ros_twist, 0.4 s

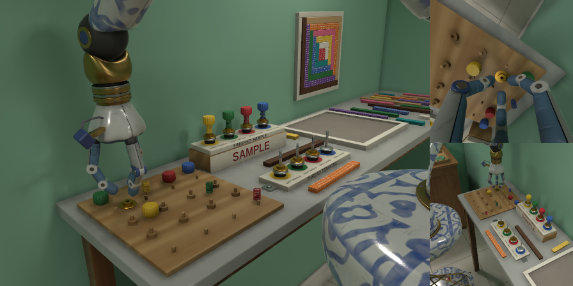R 492 296 51, 0 -2 -100, 98 20 0, 27, tips 0 -21 147, 18 11 147, -19 11 147. Base. Camera -80 468 314, 80 -51 -32, -54 -84 -4

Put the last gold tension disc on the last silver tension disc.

twist: {linear: {x: 0.001, y: 0.002, z: -0.001}, angular: {x: 0.00, y: 0.00, z: -0.01}}
gripper: {position: 0.027}
thumb: {thumb_x: 0.000, thumb_y: 0.000, thumb_z: 0.000}
index: {index_x: 0.000, index_y: 0.000, index_z: 0.000}
middle: {middle_x: 0.000, middle_y: 0.000, middle_z: 0.000}
cmd_vel: {linear: {x: 0.000, y: 0.000}, angular: {z: 0.000}}
